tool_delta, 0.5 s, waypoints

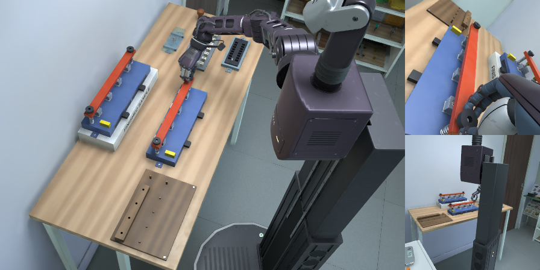R 50 1187 1142, 0 100 0, -62 0 -79, 18, tips 10 25 104, 20 56 105, 4 55 105, -8 34 49, -18 33 45. Base. Camera 1284, 7 80 59, 100 -8 0

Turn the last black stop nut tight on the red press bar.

R501500499500500553485t507527488i498485495m500488495r500501499l500501499 B500500500
